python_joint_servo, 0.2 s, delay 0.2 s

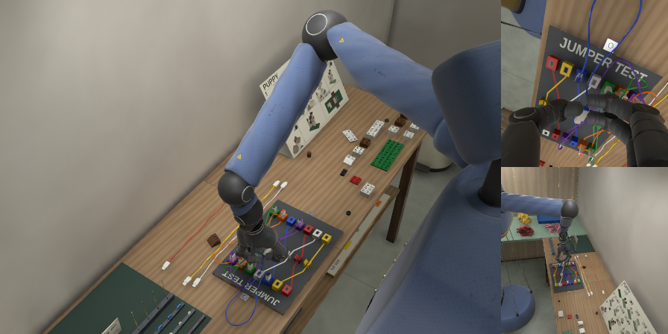R joints 93 17 -131 111 -66 -9 154, 599 -127 84, -1 -25 -97, 88 45 -12, 4, tips 0 -13 159, 15 11 160, -15 15 161. Torso joints 849. Base. Camera -80 654 1445, 49 -52 -69, -73 -68 -1
arm.servo_j([1.630, 0.289, -2.284, 1.929, -1.146, -0.165, 2.689])
arm.gripper.move(0.004)
arm.move_thumb(0.000, -0.013, 0.159)
arm.move_index(0.015, 0.011, 0.160)
arm.move_middle(-0.015, 0.015, 0.161)
torso.move(0.849)
base.move(0.000, 0.000, 0.000)

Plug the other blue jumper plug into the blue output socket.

arm.servo_j([1.517, 0.408, -2.224, 1.882, -1.197, -0.278, 2.570])
arm.gripper.move(0.000)
arm.move_thumb(0.000, -0.011, 0.158)
arm.move_index(0.015, 0.012, 0.160)
arm.move_middle(-0.015, 0.012, 0.160)
torso.move(0.844)
